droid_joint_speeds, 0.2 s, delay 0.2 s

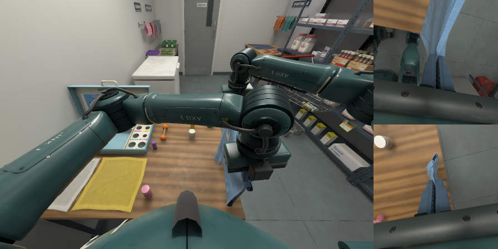R joints 98 34 -93 82 -90 92 48, 548 -190 290, 8 -7 -99, -1 -100 7, 3. L joints 86 -8 -78 104 -95 92 112, 263 -156 296, 1 -20 -98, 0 -98 20, 3. Torso joints 474. Base. Head 0 42. Camera 113 -1 609, 74 0 -67, 0 -100 0

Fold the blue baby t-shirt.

[-0.16, -0.14, -0.06, 0.00, -0.12, -0.17, 0.15, 0.99, -0.17, 0.16, -0.21, 0.16, -0.21, -0.16, 0.00, 0.99, 0.000, 0.000, 0.000, 0.00, 0.00, 0.00]
